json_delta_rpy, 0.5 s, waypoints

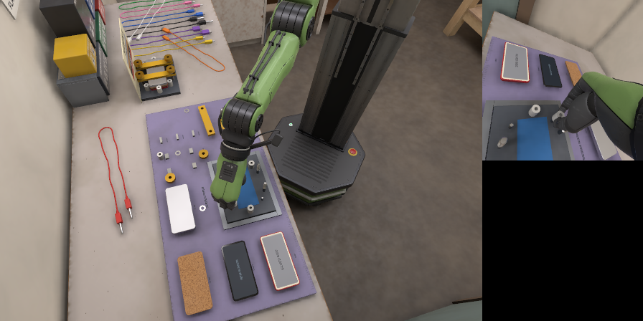R 720 -74 61, 0 0 -100, 98 18 0, 3, tips 15 34 125, 16 59 126, 7 44 67, -10 41 59. Base. Camera 953 80 728, -44 -25 -86, -50 87 1

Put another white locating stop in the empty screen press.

{"arm": {"position": {"x": 0.2, "y": 0.0, "z": -5.4}, "rotation": {"roll": 0.0, "pitch": 0.0, "yaw": -0.1}, "grip": 0.00, "thumb": {"thumb_x": 0.8, "thumb_y": 9.2, "thumb_z": -2.3}, "index": {"index_x": 2.0, "index_y": -8.9, "index_z": -2.2}, "middle": {"middle_x": -0.1, "middle_y": -0.1, "middle_z": -0.2}, "ring": {"ring_x": 0.0, "ring_y": 0.0, "ring_z": -0.1}}}
